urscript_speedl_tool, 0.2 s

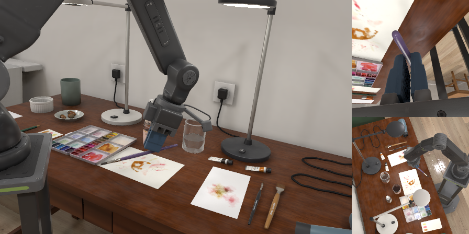R -33 289 608, -32 95 -5, 16 0 -99, 6. Camera 406, 3 33 94, 100 -8 0

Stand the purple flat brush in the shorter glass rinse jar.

speedl(in_tool([-0.010, -0.138, -0.101, -0.16, 0.38, -0.55]), a=5)
rq_move(254)
